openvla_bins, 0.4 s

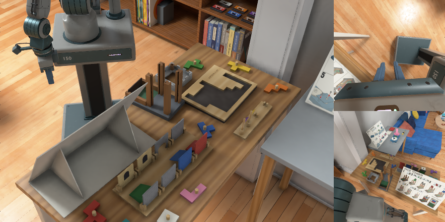R -439 -124 1454, -1 71 70, -30 -67 68, 24. Base. Camera 1079, 1 -71 -71

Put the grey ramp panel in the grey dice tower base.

129 129 128 128 128 128 56 178 133 167
